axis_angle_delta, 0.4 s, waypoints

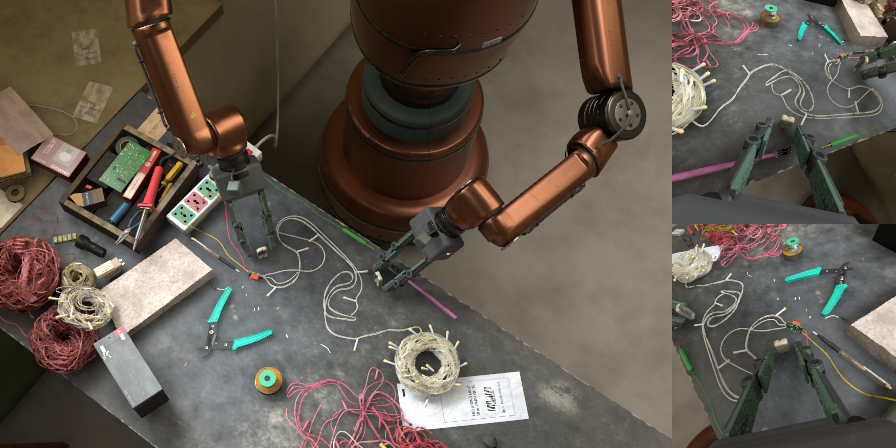R 499 -478 29, 63 14 -76, 21 -98 0, 38. L 611 -224 29, 17 -62 -77, -97 -26 0, 38. Camera 1213 -481 1686, -40 9 -91, 17 99 3

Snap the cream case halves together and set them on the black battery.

right position: 0.1 0.0 0.1; rotation: -0.37 0.40 -0.84 0.1; gripper: 0.0
left position: 0.0 0.0 -0.2; rotation: -0.08 -0.99 0.15 0.1; gripper: 0.0
